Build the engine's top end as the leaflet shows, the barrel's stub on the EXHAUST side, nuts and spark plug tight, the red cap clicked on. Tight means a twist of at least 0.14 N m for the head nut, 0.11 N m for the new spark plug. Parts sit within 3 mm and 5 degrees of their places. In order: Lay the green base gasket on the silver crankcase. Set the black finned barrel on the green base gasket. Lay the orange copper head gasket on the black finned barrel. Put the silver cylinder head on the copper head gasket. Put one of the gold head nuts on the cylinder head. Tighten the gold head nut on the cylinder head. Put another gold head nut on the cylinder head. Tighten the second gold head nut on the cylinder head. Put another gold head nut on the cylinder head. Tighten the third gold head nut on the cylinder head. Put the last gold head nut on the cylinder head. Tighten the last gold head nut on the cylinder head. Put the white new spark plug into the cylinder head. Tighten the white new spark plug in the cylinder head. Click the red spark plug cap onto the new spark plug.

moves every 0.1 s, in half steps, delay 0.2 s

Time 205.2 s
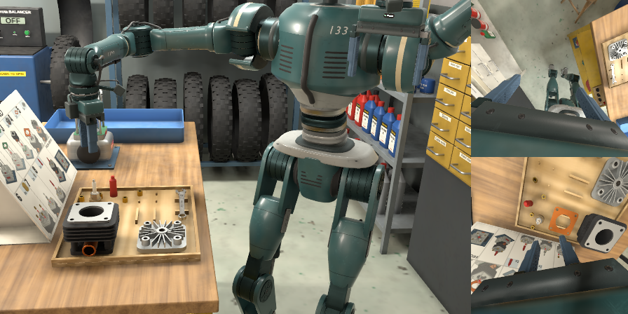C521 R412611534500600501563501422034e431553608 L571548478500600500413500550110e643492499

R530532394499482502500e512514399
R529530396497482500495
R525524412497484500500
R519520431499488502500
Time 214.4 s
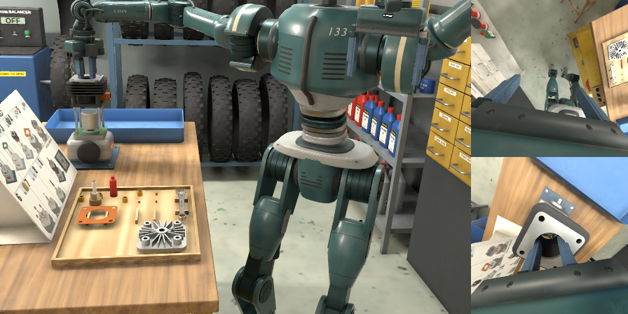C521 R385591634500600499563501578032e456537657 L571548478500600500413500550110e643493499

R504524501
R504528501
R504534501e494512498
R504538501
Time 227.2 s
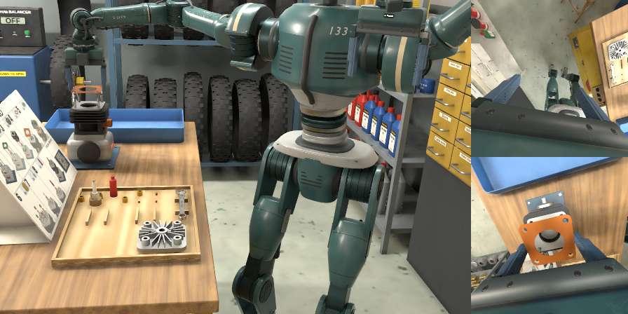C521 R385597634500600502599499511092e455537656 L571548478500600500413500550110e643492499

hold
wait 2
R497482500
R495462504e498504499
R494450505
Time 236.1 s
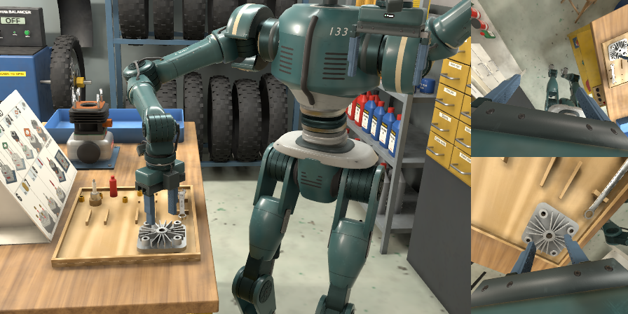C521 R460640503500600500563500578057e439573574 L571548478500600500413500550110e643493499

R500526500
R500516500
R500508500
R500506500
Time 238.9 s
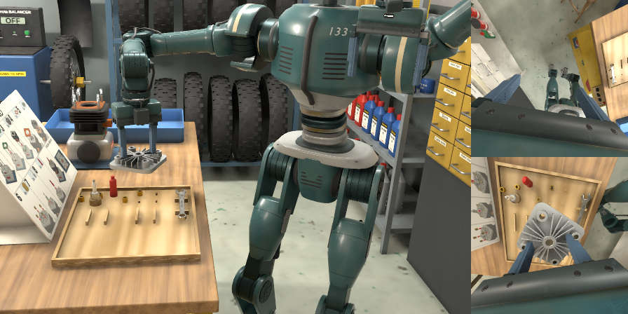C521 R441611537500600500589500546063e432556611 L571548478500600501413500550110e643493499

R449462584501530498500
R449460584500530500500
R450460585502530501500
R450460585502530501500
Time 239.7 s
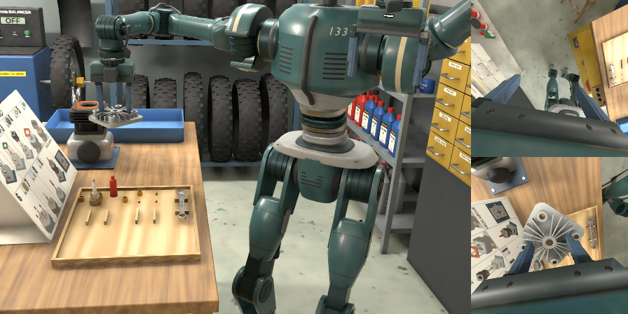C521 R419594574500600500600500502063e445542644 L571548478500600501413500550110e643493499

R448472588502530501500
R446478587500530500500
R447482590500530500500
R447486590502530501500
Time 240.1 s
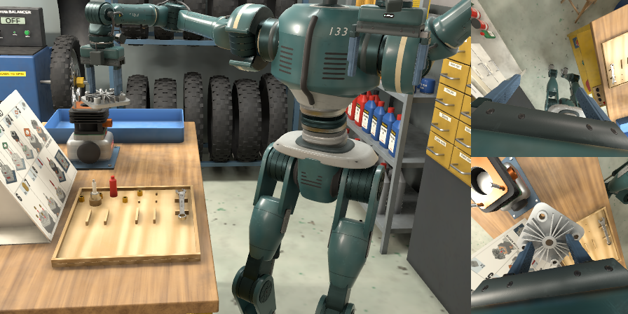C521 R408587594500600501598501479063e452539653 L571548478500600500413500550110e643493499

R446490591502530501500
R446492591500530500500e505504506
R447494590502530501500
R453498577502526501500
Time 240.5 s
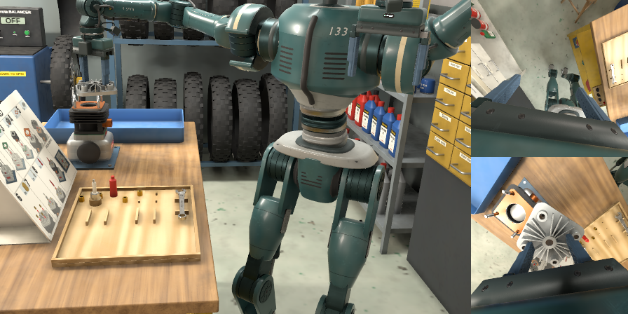C521 R396585614500600501590500457063e456537657 L571548478500600500413500550110e643493499

R462502564502522501500
R475510539502514501500
R489514516
R498512503
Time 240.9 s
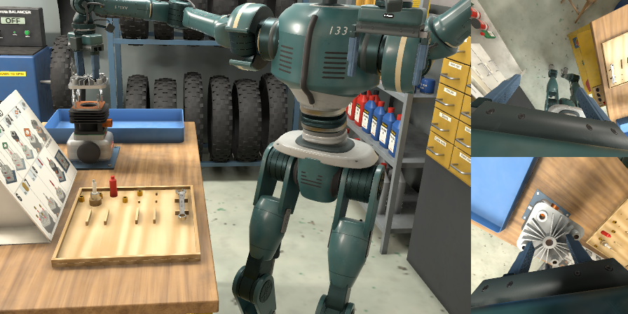C521 R386585631500600501580500440063e456537657 L571548478500600500413500550110e643492499

R500506500500500500500
hold
R501498498
hold
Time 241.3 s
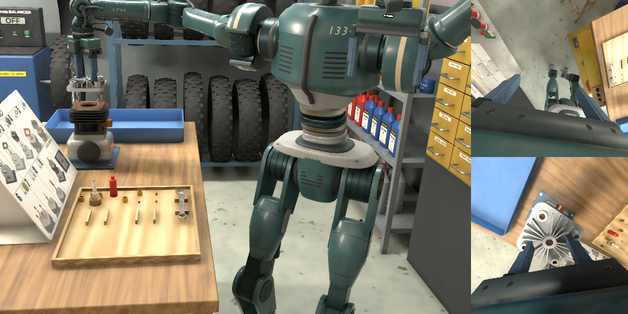C521 R385588634500600502578501438063e455538656 L571548478500600500413500550110e643492499

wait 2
R500498500
R501502498
R501504498499502502500
R501504498
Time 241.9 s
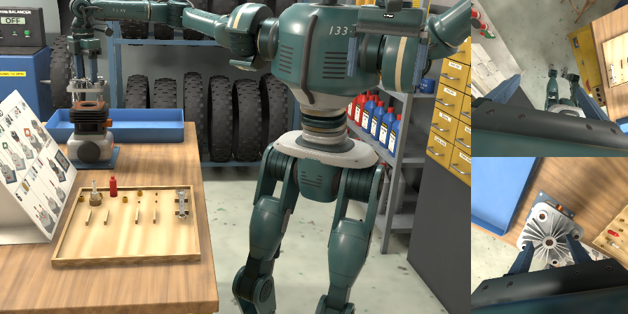C521 R385588634500600502578501438063e455538656 L571548478500600500413500550110e643492499

R501504498
R501506498
R500506500
R500506500
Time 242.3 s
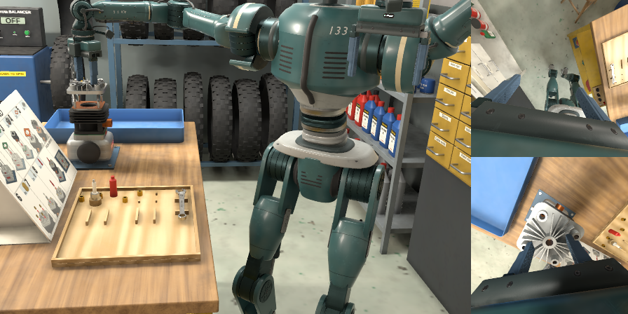C521 R385590633500600501578501437063e456538657 L571548478500600500413500550110e643492499

R500508500
R500508500
R502508501
R503506500
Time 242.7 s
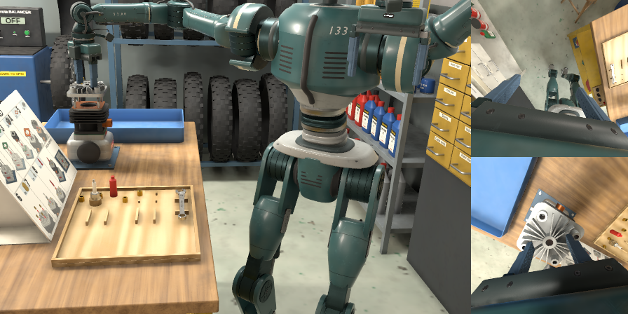C521 R385592633500600501578501437063e456538656 L571548478500600500413500550110e643492499

R501506498
R500506500
R500508500
R502508501
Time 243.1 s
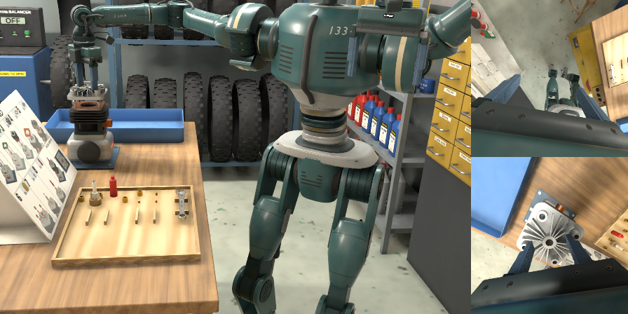C521 R385594633500600501578501437063e456538657 L571548478500600500413500550110e643492499

R500506500
R500506500
R501508498
R503508500
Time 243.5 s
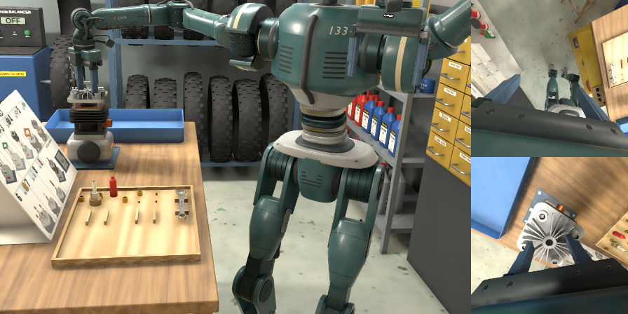C521 R385597633500600501578501437063e456538656 L571548478500600500413500550110e643492499

R502506501
R500506500
R500506500
R500508500
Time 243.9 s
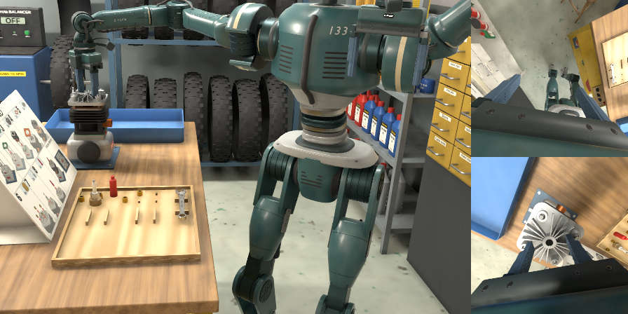C521 R385599633500600501578501437063e456538656 L571548478500600500413500550110e643492499

R500508500e500508500
R500506500
R501506498
R501508498
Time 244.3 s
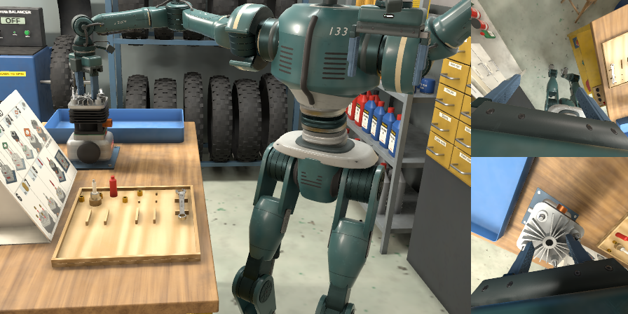C521 R385601633500600501578501437063e455539656 L571549478500600500413500550110e643493499

hold
R500500500
hold
hold
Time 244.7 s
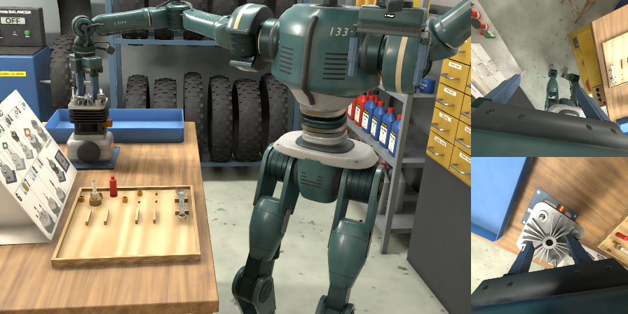C521 R385602633500600501578501437063e455539656 L571548478500600500413500550110e643493499

R500500500500500500500
hold
hold
R502500501500500500490
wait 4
R500500500500500500495
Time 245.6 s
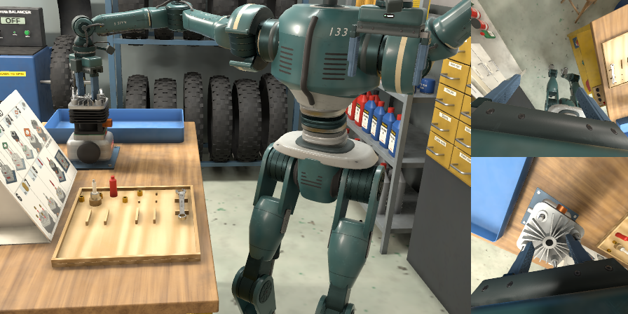C521 R385602633500600501578501437063e455539656 L571548478500600500413500550110e643493499

R500488500
R498466499
R504446488500490500500
R514434466500470500500
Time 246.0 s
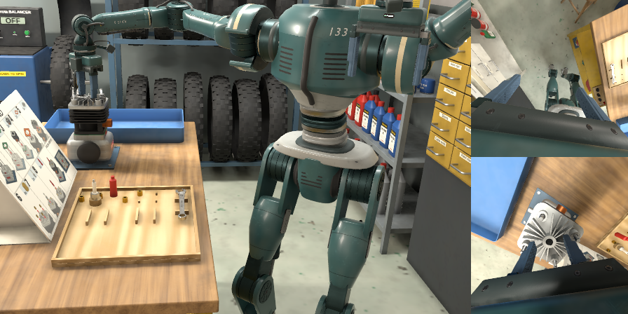C521 R385600633500600501578501437054e456539656 L571548478500600500413500550110e643493499

R524448438500444500494
R533484411500418500500
R539516393500402500490e483510486
R540536391500396500500e480518483
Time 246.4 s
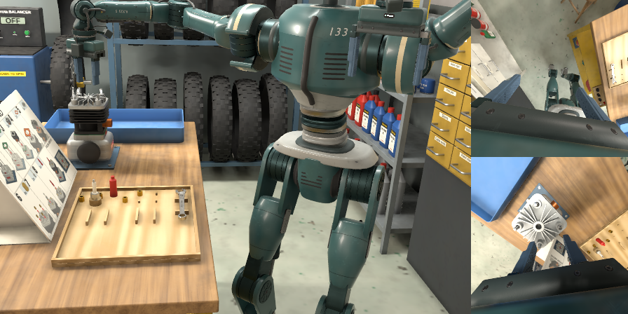C521 R387589626499600501590501456053e456537656 L571548478500600500413500550110e643493499

R539548396498396499496
R537558399498396499500
R535566405500398500495
R534570409500398500500
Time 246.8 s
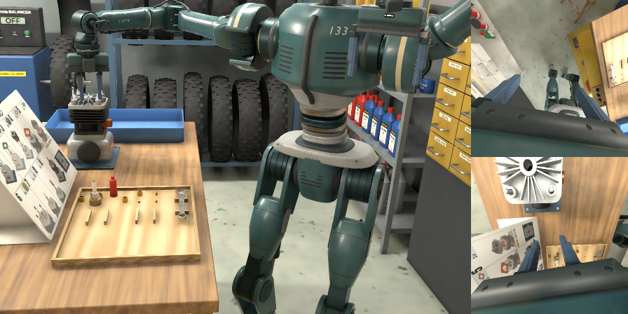C521 R396595603499600500595501531039e451540653 L571548478500600500413500550110e643492499

R534574409498398499496
R533574411498400499500
R535574412498400499496
R532574413497400500500
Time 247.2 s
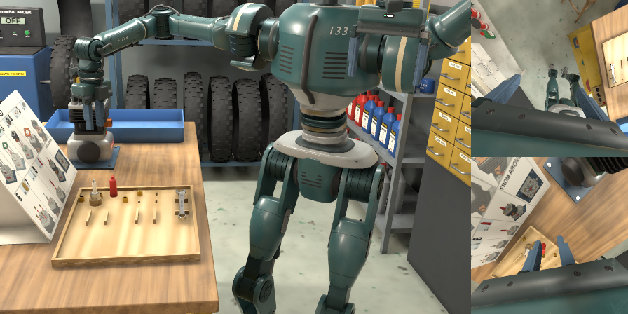C521 R404613580500600500538500593030e444543643 L571548478500600500413500550110e643492499

R530568419499406502497
R527558431500420500500
R520544448500440500500
R511528466499460502500
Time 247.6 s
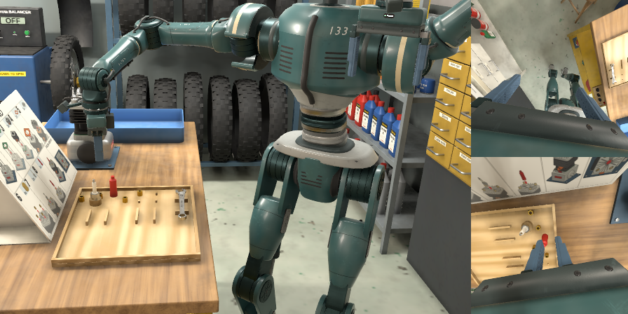C521 R410628562500600500467500594023e436550630 L571548478500600500413500550110e643492499

R505516482499478502500
R502508490500488500500
hold
R501500498500498500500
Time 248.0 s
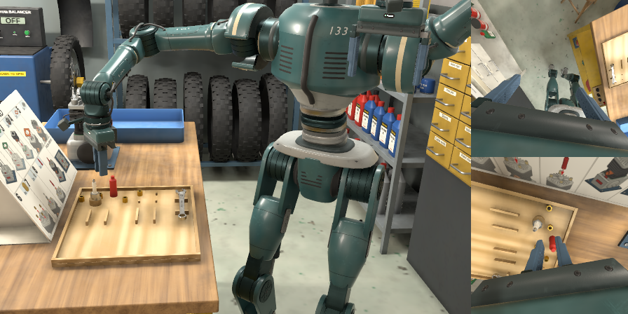C521 R413634555500600500443500582023e434554622 L571548478500600500413500550110e643492499

hold
R500500500
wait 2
R500500500500520500500
R500500500500544500500
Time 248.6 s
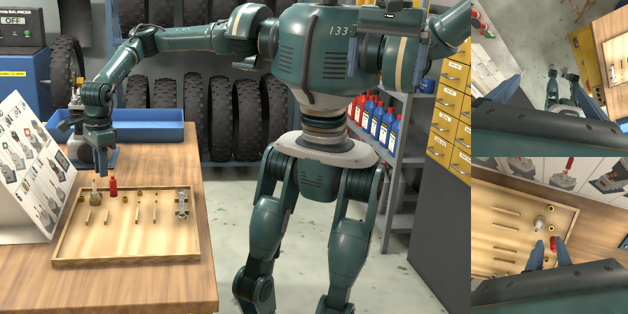C521 R413634554500600500442499581023e434555622 L571548478500600500413500550110e643492499

R497500500500570500500
R497500500500590500500
R497500500501600498500
R497500500501604498500
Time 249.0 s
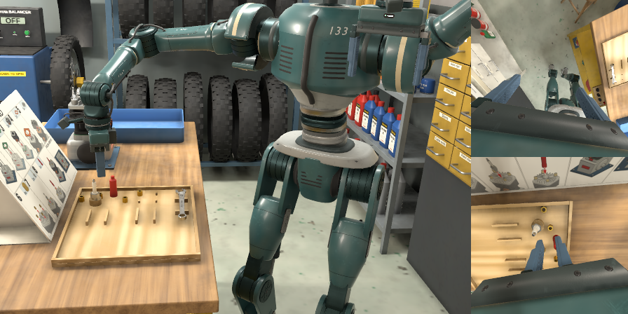C521 R412634554500600500477500597023e434555622 L571548478500600500413500550110e643492499

R496500499500608500500
R494500501500608500500
R496500502500608500500e499494502
R497500500500608500500
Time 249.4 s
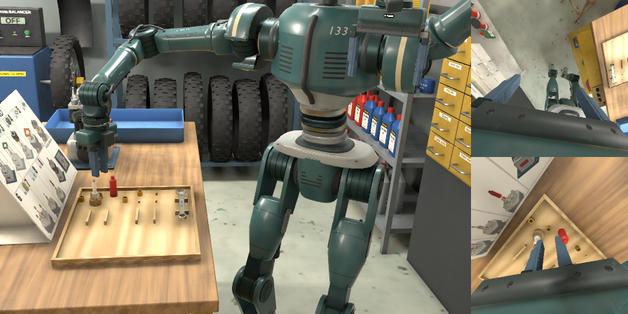C521 R412634554500600500553500585023e434555621 L571548478500600500413500550110e643492499

R496498499500606500500
R497500500501602498500
R497500500501584498500
R497500500500566500500 L500500500
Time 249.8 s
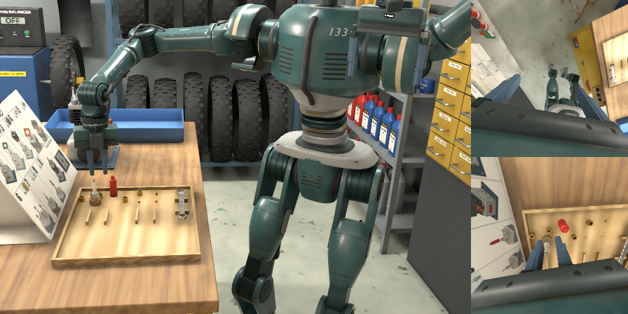C521 R411634555500600500598500521023e434555622 L571548478500600500413500550110e643493499

R500500500500546500500
R500500500500528500500
R500500500500514500500
R500500500500508500500
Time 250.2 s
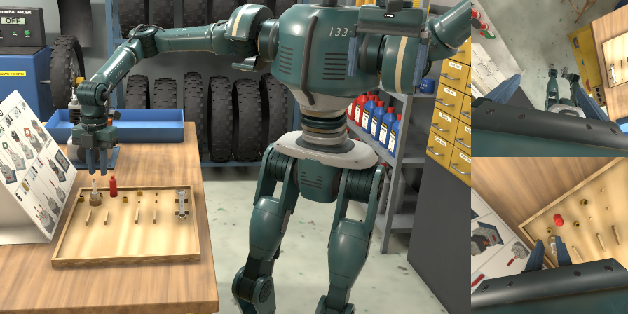C521 R411634555500600500597500477023e434555622 L571548478500600500413500550110e643493499

hold
hold
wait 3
R499518502500504500500
R499538502500506500500
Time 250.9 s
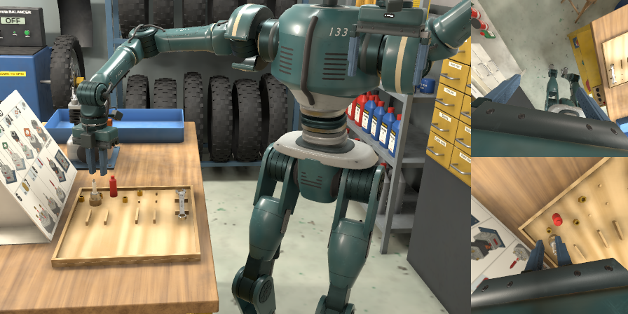C521 R411634555500600500596500472023e434555622 L571548478500600500413500550110e643493499

R499550502500506500500
R500552500500506500500
R500548500
R502540501
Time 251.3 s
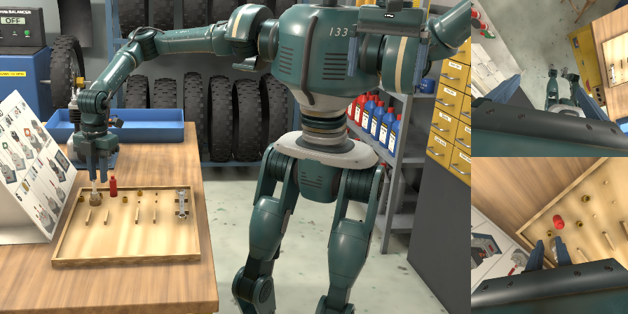C521 R410641555500600500595500468023e434557620 L571548478500600500413500550110e643493499

R500530500
R500520500
R500510500
R500506500
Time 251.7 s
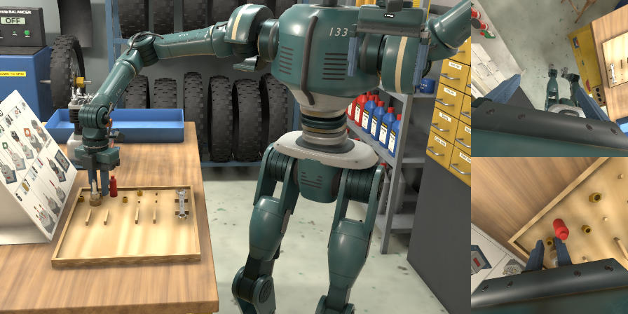C521 R410650555500600500594500467023e433561617 L571548478500600500413500550110e643493499

hold
R500502500500500500477
hold
hold
